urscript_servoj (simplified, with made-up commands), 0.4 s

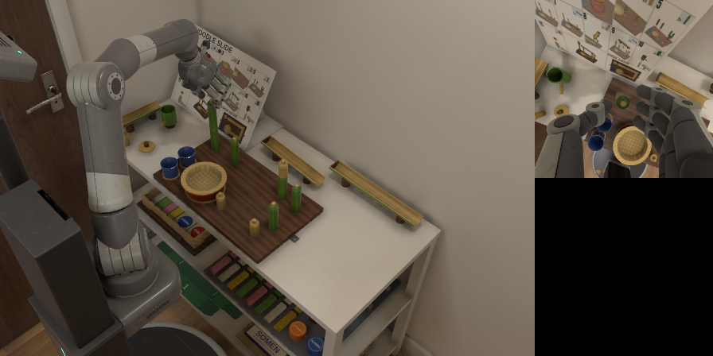R joints -60 22 -34 92 -10 59 79, 608 318 256, 34 5 -94, 36 -93 8, 40, tips 0 -32 176, 30 28 178, 0 31 179, -30 28 178. Torso joints 641. Base. Camera -287 -853 1371, 49 50 -71, 71 -70 0
servoj([-1.0468, 0.3859, -0.5895, 1.6012, -0.1678, 1.0341, 1.3832])
rq_move(188)
set_thumb([0.000, -0.032, 0.176])
set_index([0.030, 0.028, 0.178])
set_middle([0.000, 0.031, 0.179])
set_ring([-0.030, 0.028, 0.178])
set_torso([0.641])
set_base([0.000, 0.000, 0.0000])

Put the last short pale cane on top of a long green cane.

servoj([-1.1151, 0.4023, -0.6042, 1.5217, -0.2069, 1.1796, 1.3626])
rq_move(182)
set_thumb([0.000, -0.034, 0.176])
set_index([0.030, 0.032, 0.178])
set_middle([0.000, 0.032, 0.178])
set_ring([-0.030, 0.031, 0.178])
set_base([0.000, 0.000, -0.0005])
